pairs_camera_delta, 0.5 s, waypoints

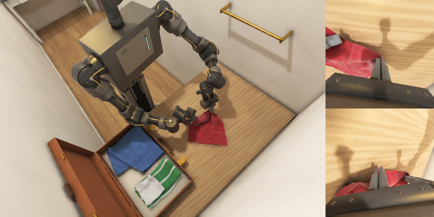R 219 60 1208, 54 10 83, 41 -90 -16, 2. L 330 13 1186, 35 63 70, 84 -53 5, 2. Base. Camera 1927, -14 -48 -87

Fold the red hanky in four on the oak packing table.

R: position x=-29 y=+17 z=+14 rotation rx=-1.4 ry=-1.7 rz=+1.1 grip=-2 | L: position x=-23 y=+27 z=+28 rotation rx=+2.2 ry=-2.7 rz=+1.2 grip=-1 | base forward=+0 left=+0 turn_left=+0.0
